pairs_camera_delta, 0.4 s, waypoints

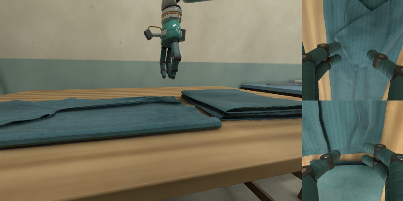R 63 -92 351, 1 97 26, -18 -25 95, 36, tips 0 -29 146, 12 24 147, -12 23 146. L -381 -73 181, 0 97 25, -18 -25 95, 43, tips 0 34 146, 12 -27 147, -12 -27 147. Base. Head 0 15. Camera 115, 0 -97 -26

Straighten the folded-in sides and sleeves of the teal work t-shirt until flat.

R: position x=+14 y=+15 z=+12 rotation rx=+0.0 ry=+0.1 rz=-0.1 grip=-11 thumb thumb_x=+0 thumb_y=+8 thumb_z=-2 index index_x=+0 index_y=-6 index_z=-2 middle middle_x=+0 middle_y=-5 middle_z=-2 | L: position x=+9 y=+27 z=+0 rotation rx=+0.1 ry=-0.1 rz=+0.4 grip=-16 thumb thumb_x=+0 thumb_y=-9 thumb_z=-2 index index_x=+0 index_y=+4 index_z=-1 middle middle_x=+0 middle_y=+4 middle_z=-1 | base forward=+0 left=+0 turn_left=+0.0 | head pan=-0.1 tilt=+0.0
